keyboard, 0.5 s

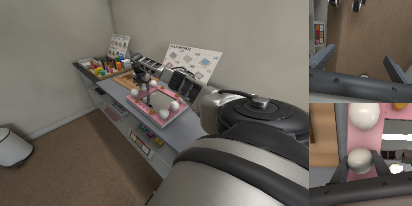R -69 379 625, 12 97 21, 87 0 -50, 49. L -320 37 -61, 0 100 0, -68 0 -74, 110. Base. Head -48 39. Camera 433, 0 64 77, 100 0 0

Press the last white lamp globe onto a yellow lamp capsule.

R> f2 w1 z20
